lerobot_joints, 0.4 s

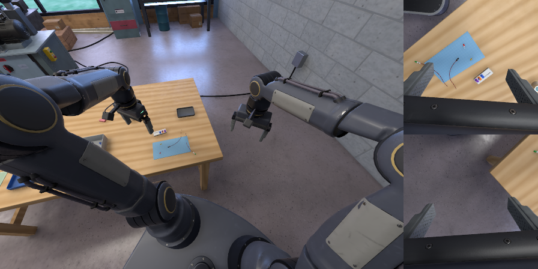R joints -27 38 15 83 -25 75 49, 445 26 1058, 0 0 -100, 0 100 0, 110. L joints 31 -5 -5 107 -18 67 -30, 288 447 1053, 0 0 -100, 0 100 0, 110. Torso joints 529. Camera 39 33 1534, 54 26 -80, 43 -90 0
{"right_j1.pos": -26.8, "right_j2.pos": 38.3, "right_j3.pos": 14.8, "right_j4.pos": 82.6, "right_j5.pos": -25.3, "right_j6.pos": 75.1, "right_j7.pos": 49.4, "right_grip.pos": 100, "left_j1.pos": 30.6, "left_j2.pos": -4.5, "left_j3.pos": -4.7, "left_j4.pos": 107.1, "left_j5.pos": -18.2, "left_j6.pos": 66.5, "left_j7.pos": -29.6, "left_grip.pos": 100, "t1.pos": 528.8}

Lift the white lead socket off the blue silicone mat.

{"right_j1.pos": -27.4, "right_j2.pos": 39.3, "right_j3.pos": 15.2, "right_j4.pos": 82.4, "right_j5.pos": -25.7, "right_j6.pos": 74.8, "right_j7.pos": 48.6, "right_grip.pos": 64, "left_j1.pos": 30.8, "left_j2.pos": -4.6, "left_j3.pos": -5.1, "left_j4.pos": 107.6, "left_j5.pos": -16.5, "left_j6.pos": 66.1, "left_j7.pos": -29.3, "left_grip.pos": 64, "t1.pos": 528.8}
